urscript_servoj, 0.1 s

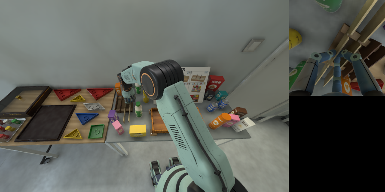R joints -25 43 78 -5 50 -56, 520 254 850, 0 0 -100, 11 99 0, 0, tips 0 -10 147, 5 4 146, -6 4 146. Torso joints 248. Base. Camera 49 200 1490, 62 -9 -78, -14 -99 0
servoj([-0.4364, 0.7568, 1.3656, -0.0860, 0.8720, -0.9784])
rq_move(255)
set_thumb([0.000, -0.010, 0.147])
set_index([0.005, 0.004, 0.146])
set_middle([-0.006, 0.004, 0.146])
set_torso([0.248])
set_base([0.000, 0.000, 0.0000])

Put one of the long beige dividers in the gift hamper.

servoj([-0.4400, 0.6962, 1.3702, -0.0829, 0.9273, -0.9673])
rq_move(233)
set_thumb([0.000, 0.008, 0.136])
set_index([-0.015, -0.009, 0.130])
set_middle([0.015, -0.009, 0.130])
